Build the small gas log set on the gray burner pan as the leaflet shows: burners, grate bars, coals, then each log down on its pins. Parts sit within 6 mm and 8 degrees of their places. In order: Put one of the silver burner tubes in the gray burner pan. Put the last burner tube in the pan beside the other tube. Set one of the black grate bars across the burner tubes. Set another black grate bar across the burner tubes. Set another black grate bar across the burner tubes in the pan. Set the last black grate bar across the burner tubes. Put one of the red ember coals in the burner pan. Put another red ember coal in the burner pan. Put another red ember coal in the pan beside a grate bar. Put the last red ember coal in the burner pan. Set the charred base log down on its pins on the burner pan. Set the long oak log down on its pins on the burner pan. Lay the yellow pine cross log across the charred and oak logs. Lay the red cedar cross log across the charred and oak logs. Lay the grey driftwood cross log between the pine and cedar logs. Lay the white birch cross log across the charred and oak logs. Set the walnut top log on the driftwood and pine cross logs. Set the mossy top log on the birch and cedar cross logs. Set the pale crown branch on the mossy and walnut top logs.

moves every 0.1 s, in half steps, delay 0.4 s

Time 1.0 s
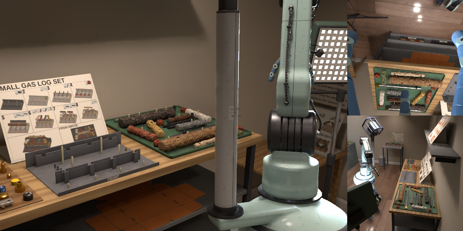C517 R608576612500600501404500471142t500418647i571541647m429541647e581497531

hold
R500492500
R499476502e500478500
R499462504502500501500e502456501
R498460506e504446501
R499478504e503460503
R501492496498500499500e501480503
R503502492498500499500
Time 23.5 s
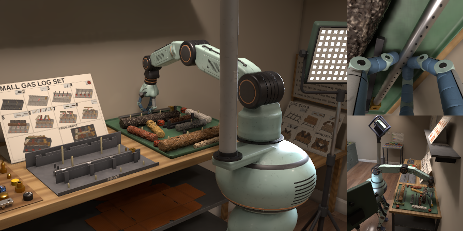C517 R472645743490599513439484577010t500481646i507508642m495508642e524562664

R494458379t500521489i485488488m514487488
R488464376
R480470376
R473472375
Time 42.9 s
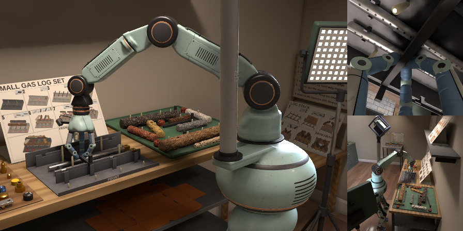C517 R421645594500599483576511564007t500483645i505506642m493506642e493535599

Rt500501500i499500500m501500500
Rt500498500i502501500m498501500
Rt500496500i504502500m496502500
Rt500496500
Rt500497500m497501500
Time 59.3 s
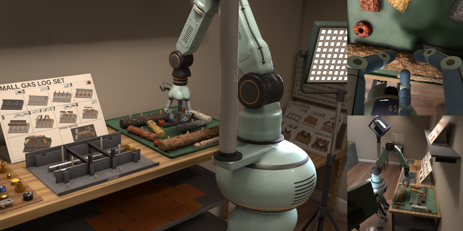C517 R509630664499600505592499539032t500476647i520512646m479512647e544498622

R555516544497576503500
R552520541497570503500
R544522535499560501500
R531522523500542500500
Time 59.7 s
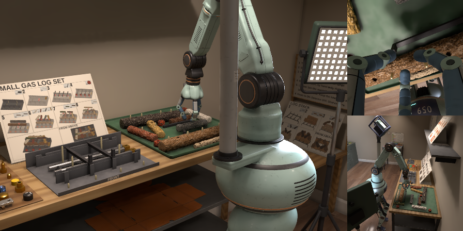C517 R524632675497600504595504470032t500476647i520512646m479512647e549499628

R518524513500526500500
R510520507500514500500
hold
hold
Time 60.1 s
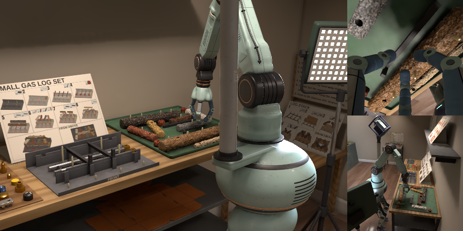C517 R534637683497600504570505428032t500476647i520512646m479512647e553502635

hold
hold
R489506498t500505500i496498500m505497500
R478514494
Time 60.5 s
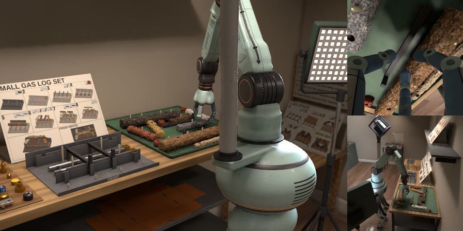C517 R536640685497600504563505422032t500476647i520512646m479512647e553504639

R477522493t500505500i496498500
R481528494t500505500i496498500m504498500
R488532495t500503499i497498499m504498498
R497530497t500502500i498499500m502499500
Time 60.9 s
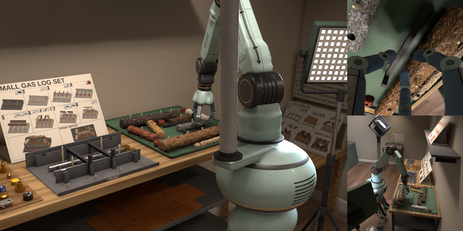C517 R534641684497600504563505423028t500478647i519511646m481511647e552504639

R500524500t500504498i496497498m505497498
R500516500t500499500i501500500m499501500
R500508500t500500501i500500501m499500501
Rm498501501
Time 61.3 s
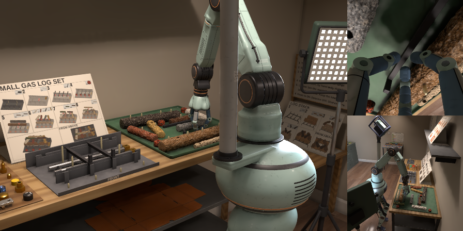C517 R531647683497600504563505423018t500483646i515509646m486508646e549508642

hold
hold
R504500496t500494500i505503500m495503500
R508500491t500486499i512507500m488507500
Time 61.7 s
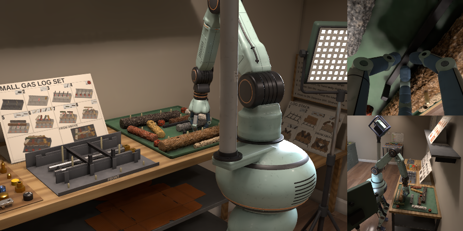C517 R531650683497600504563505423017t500484647i514508647m486508647e547510644

Ri513508500
Ri512508500m489507500
Ri505504500m492505500
Ri502501500m494504500
Ri499499500m496503500
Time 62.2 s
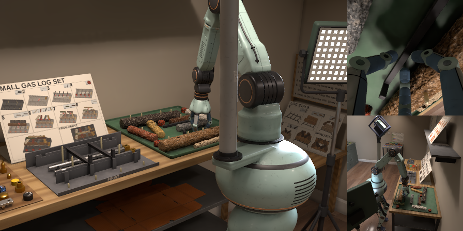C517 R532650682497600504563505423025t500478647i518510647m482510646e548509644

Rm498503500
Rt500501500i498499500
Rt500504500i496498500m509496500
R500502500i496498500
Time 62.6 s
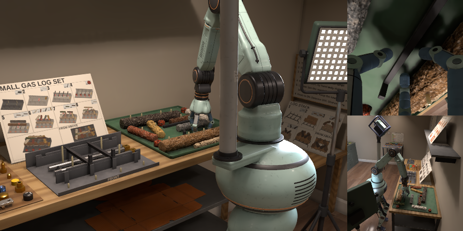C517 R532650682497600504563505422047t500470646i528516647m471516646e548509644

R500504500t500504500i496498500m510494500
R500506500t500504500i496498500m504498500
R500506500t500504500i496498500m503498500
R500508500t500500501i499499500m501499500
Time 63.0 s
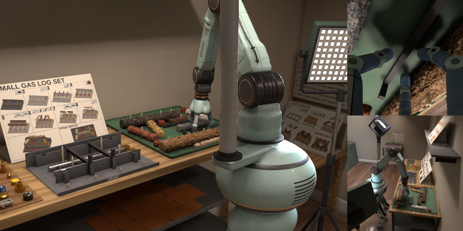C517 R532650682497600504563505422043t500472646i525514647m473516646e548509644

R500508500t500503499i495497498m506496498
R500508500t500501500i499499500m500499500
R500508500t500505498i494497498m505497498
R500508500t500499500i501500500m499501500
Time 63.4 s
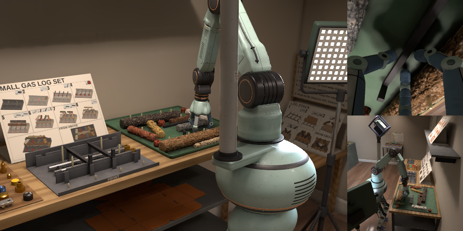C517 R532651682497600504563505423031t500477646i521512647m480512646e548510645

Rt500503499i496498498m505498498
R500502500t500498501i501501501m498501501
Rt500502500i497498500m502499500
R500502500t500505498i494496498m505497498
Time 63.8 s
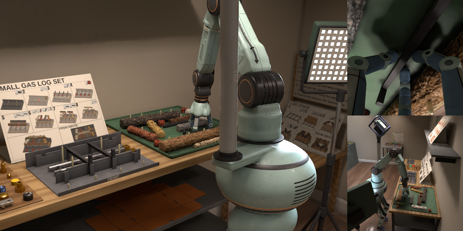C517 R532653682497600504563505423024t500479645i517510646m483509645e547511646

Rt500499501i503501502m497502502
Ri505503502m495503502
Ri507504503m493504503
Ri507504503m493503503
R500506500i507504503m494503503
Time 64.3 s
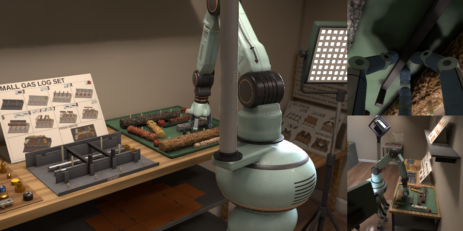C517 R532653682497600504563505423022t500480646i515509645m485509645e547512646

Rm494503503
R500508500i507503503m493503503
Ri507504503
Ri508504503m492503503
hold
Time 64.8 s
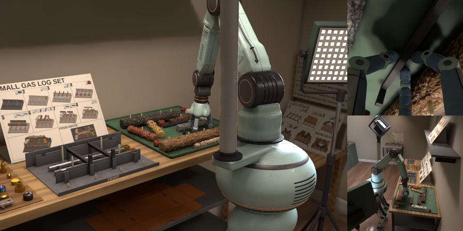C517 R532653682497600504563505423024t500478647i516510645m484510645e547512646

Ri509504504
Rm491503504
hold
Ri509504504m491503504
hold
Ri509503503m491503503
hold
Ri510503503m491503503
Rm490503503
Rt500504500i503500503m497500503
Rt500505500i499499501m501499501
Rt500505498i495497498m506497498
Rt500508496i488494494m512494494
R500510500501498501500t500510495i485492493m515492493
Ri489493495m510493495
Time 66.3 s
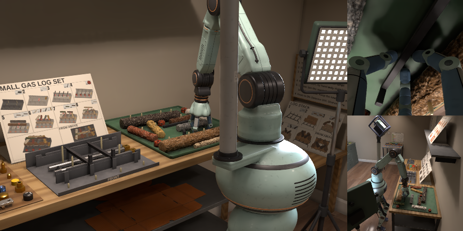C517 R532653682497600504563505422027t500479647i519511647m481511647e547512646

Ri495494497m505493497
R499492499i496494497m505494497
R497474497
R485448489500494500500
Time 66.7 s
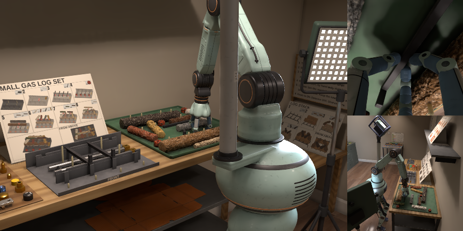C517 R532654682497600504563505423012t500484645i511508643m490508644e547512646

R469426475500488500500t500510496i495494497m505494497
R444424455499480499500
R422432437499474499500
R411446428497470500500
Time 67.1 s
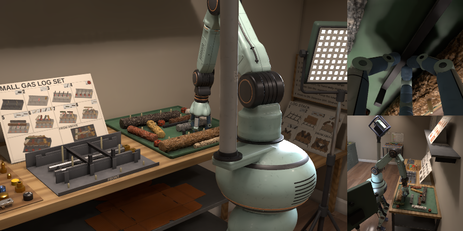C517 R532652682496600504564506423009t500483646i507507643m493507643e547510645

R406458425497466500500
R404468424497464500500
R401474421499464501500
R400480420499466501500
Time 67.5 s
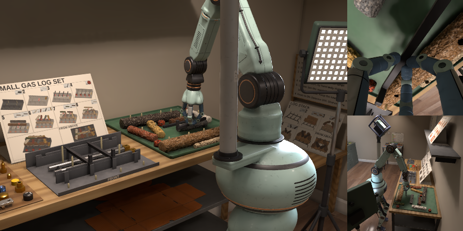C517 R523638675497600504572505431008t500484646i507507643m493507643e547501630

R398484419497464503500
R398488419497464503500
R397490420497464503500
R397492420497464503500
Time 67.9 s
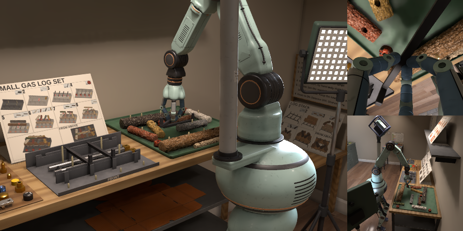C517 R500629656496600502588504454008t500483646i507507643m493507643e542498619

R395496419497464503500
R397498420499464501500
R398500421499464501500
R398504419497464503500
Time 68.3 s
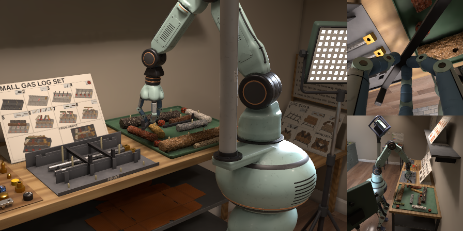C517 R478626639495600501597505478008t500483646i507507643m493507643e533499612

R397506417499464504500
R400508420499464504500
R401510421499466504500
R400512423499466504500
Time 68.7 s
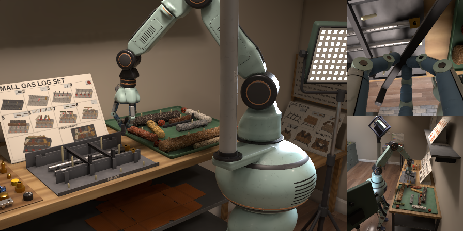C517 R456625621495600499600505505008t500483646i507507643m493507643e522505606

R400514423499466504500
R403520423499466504500
R406524425499466504500
R421528439499472504500
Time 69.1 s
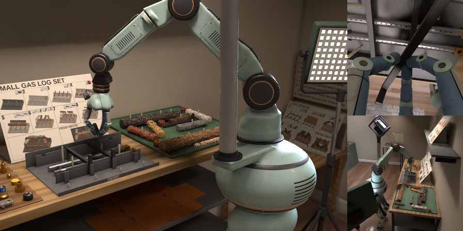C517 R433627603494600497595506531008t500483646i507507643m493507643e508515599

R437530451499478504500
R459528468497486503500
R479524484499492501500
R491514495
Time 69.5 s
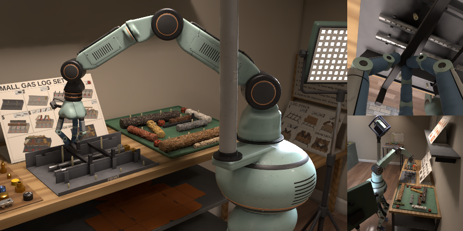C517 R412630587494600495583508555008t500483646i507507643m493507643e495531591

hold
hold
hold
R504500498499502501500
